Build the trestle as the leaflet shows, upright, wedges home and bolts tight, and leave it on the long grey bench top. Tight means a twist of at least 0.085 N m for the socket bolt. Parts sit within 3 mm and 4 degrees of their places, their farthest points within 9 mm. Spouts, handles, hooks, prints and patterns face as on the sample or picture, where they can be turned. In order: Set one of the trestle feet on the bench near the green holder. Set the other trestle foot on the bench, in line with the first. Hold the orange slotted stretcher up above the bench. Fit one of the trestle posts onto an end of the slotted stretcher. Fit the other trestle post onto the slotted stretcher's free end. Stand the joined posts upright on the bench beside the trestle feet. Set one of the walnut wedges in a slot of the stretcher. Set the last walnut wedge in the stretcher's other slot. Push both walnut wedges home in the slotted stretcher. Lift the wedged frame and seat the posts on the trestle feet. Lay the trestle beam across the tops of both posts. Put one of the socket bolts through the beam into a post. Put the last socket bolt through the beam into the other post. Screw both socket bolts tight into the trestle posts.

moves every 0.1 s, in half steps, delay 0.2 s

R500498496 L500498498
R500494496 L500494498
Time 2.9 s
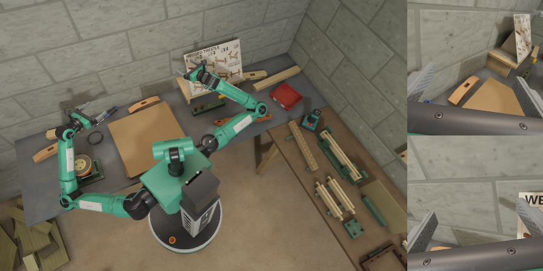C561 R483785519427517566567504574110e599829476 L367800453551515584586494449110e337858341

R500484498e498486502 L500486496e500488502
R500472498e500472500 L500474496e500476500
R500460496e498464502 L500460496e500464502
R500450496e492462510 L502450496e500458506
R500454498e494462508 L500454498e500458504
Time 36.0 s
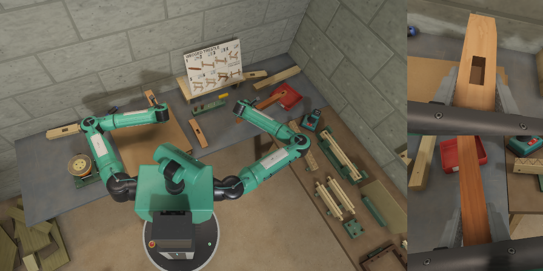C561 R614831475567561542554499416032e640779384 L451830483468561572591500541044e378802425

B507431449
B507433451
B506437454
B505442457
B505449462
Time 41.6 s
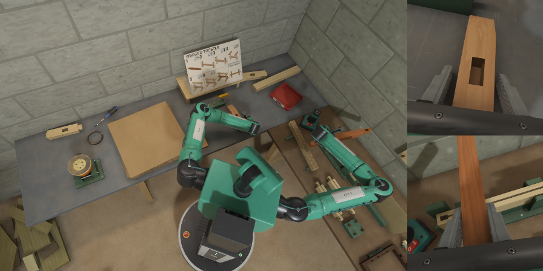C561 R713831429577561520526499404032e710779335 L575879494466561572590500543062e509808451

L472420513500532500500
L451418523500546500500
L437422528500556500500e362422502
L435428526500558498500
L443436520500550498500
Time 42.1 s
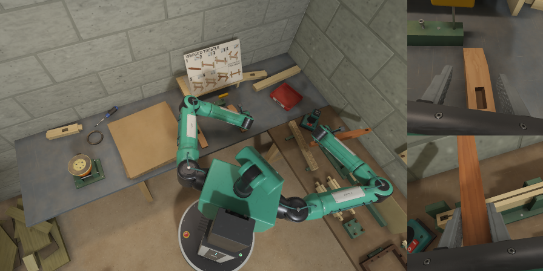C561 R713831429577561520526499404032e710779335 L566859498490561579599500512062e485791454

L462456513500534500500
L478474507500518500500
hold
L496496500500502500500
hold
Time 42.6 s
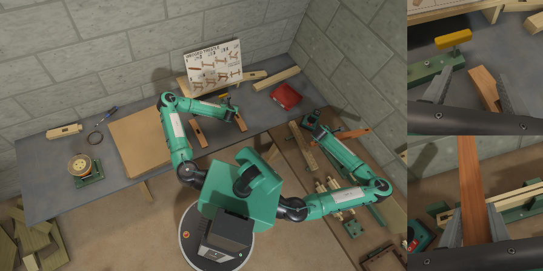C561 R713831429577561520526499404032e710779335 L557849501513561578599499485062e465783450

hold
hold
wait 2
L498500500
hold
hold
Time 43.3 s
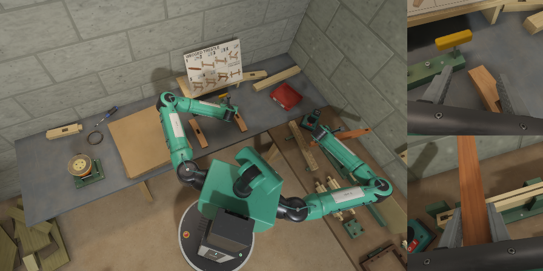C561 R713831429577561520526499404032e710779335 L557849501513561578599500484062e464783449

hold
B500502502
B499509506
B497519513
L492500500 B495530521
B493539528
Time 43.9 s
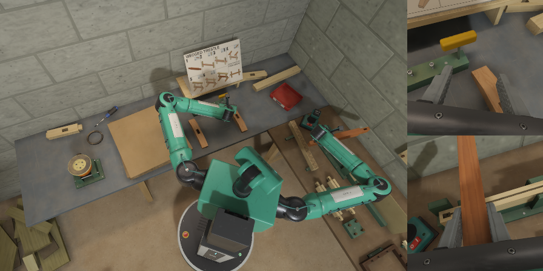C561 R709832432576561522528499404032e706779338 L551849502511561578599500486062e458783448

B492548533
L498498498 B491554538
B489560543
B488564547
B487568549
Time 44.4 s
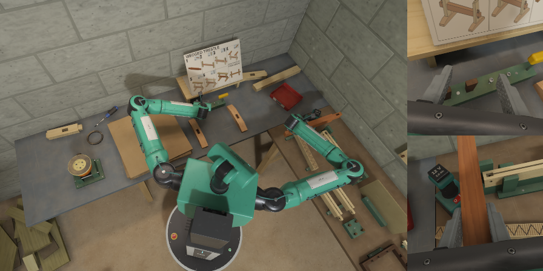C561 R666831455573561531540499408032e677779362 L501849504501561579600500499062e416783439

B487569549
B487569549
B488567548
B488563546
B489558542
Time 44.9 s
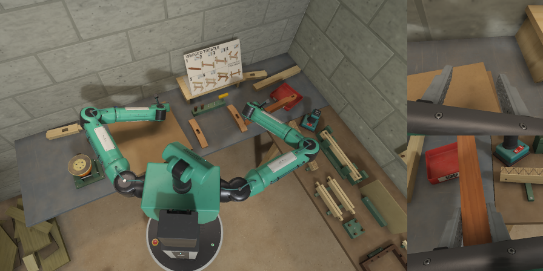C561 R603831478566561544556499417032e630779387 L432849496487561578599499517062e360783417

B491552537
B493545532
B494536526
B495526519
B497516511
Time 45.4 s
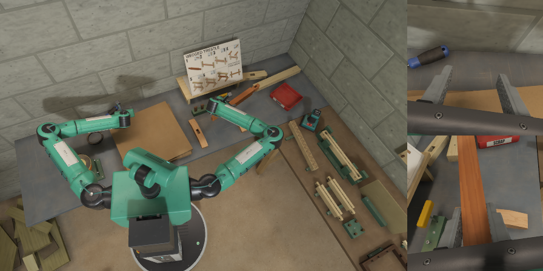C561 R554831487560560552566499425032e594779401 L383849483477561576596499529062e322783395

hold
hold
hold
hold
hold
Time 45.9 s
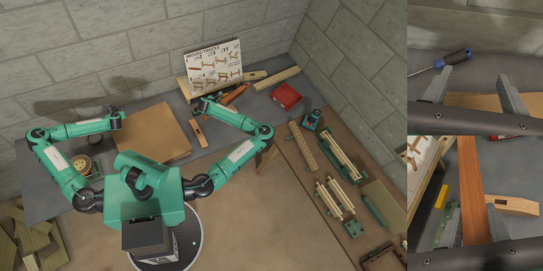C561 R548832488559561553568499426032e588779402 L377849481476561575595500531062e317783391

hold
hold
hold
L490500496498502500500
L476504491496508502500
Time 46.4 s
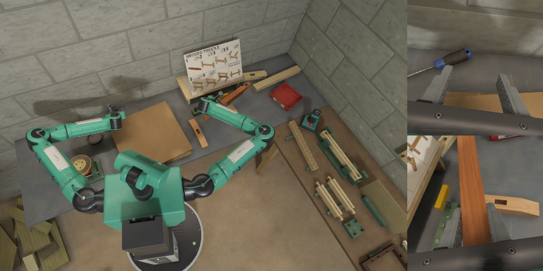C561 R548831487559561553568499426032e588779402 L376849480476561575595499531062e317783391

L447510482490518504500
L419514475484530506507e438484426
L399516469478544505500e433476408
L393518465476552507519e437468400
L401516467480550505500e456466419
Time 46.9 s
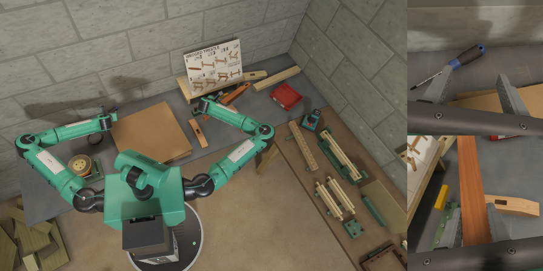C561 R548831487559561553568499426032e588779402 L361852476489569571599506510069e305780376

L413512471484546504500e474460439
L421506476486542504513
L425504476488538504500e483486457
L431502478490538502500e477524455
L435504476492538502511e475550455
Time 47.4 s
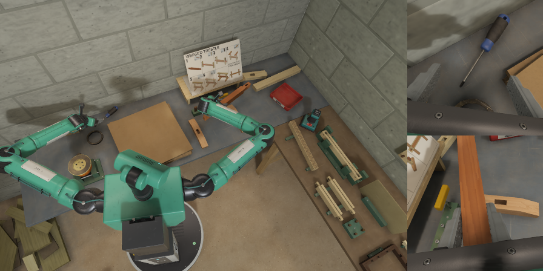C561 R548831487559561553568499426032e588779402 L337856469513579560595508469094e297772359

L429504474492540500500e477562455
L421502472494546498500e483566465
L409502467494550498504e489556476
L399504465496556496500e498538498
L393508463498560494500e509530522
